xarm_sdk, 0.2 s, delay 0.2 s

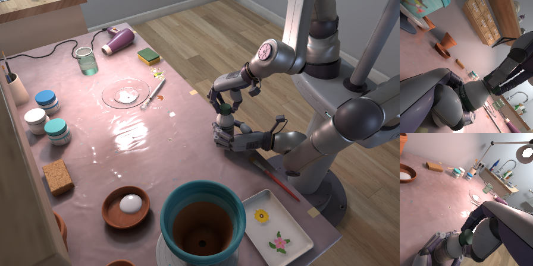R 552 6 140, 1 1 -100, 68 -74 -1, 27, tips 4 28 135, 24 67 137, 6 75 138, -13 67 134. L 551 -7 63, 30 -95 -5, -95 -30 1, 33, tips 15 -25 136, 25 -76 138, 5 -73 137, -14 -77 133. Camera 887 596 779, -26 -62 -74, -92 39 0
right.set_servo_cartesian([552.0, 5.6, 140.0, -179.7, -0.8, 42.5])
right.set_gripper_position(215)
right.move_thumb(4.0, 27.7, 135.4)
right.move_index(23.8, 66.8, 137.3)
right.move_middle(5.5, 75.0, 138.2)
right.move_ring(-13.2, 66.9, 134.2)
left.set_servo_cartesian([550.8, -7.3, 62.8, 169.7, -86.9, -62.3])
left.set_gripper_position(262)
left.move_thumb(14.6, -25.2, 135.6)
left.move_index(24.6, -75.5, 138.1)
left.move_middle(5.5, -72.9, 137.2)
left.move_ring(-14.1, -76.8, 133.0)

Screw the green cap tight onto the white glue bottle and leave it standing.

right.set_servo_cartesian([551.8, 5.6, 140.1, -179.7, -0.8, 44.1])
right.set_gripper_position(97)
right.move_thumb(26.3, 61.7, 123.9)
right.move_index(22.8, 51.0, 131.2)
right.move_middle(5.5, 60.6, 132.6)
right.move_ring(-12.7, 60.9, 131.7)
left.set_servo_cartesian([550.3, -7.2, 63.0, 171.3, -86.9, -64.0])
left.set_gripper_position(138)
left.move_thumb(19.7, -57.6, 125.9)
left.move_index(22.7, -54.2, 131.8)
left.move_middle(5.5, -65.0, 134.4)
left.move_ring(-14.2, -73.6, 132.3)
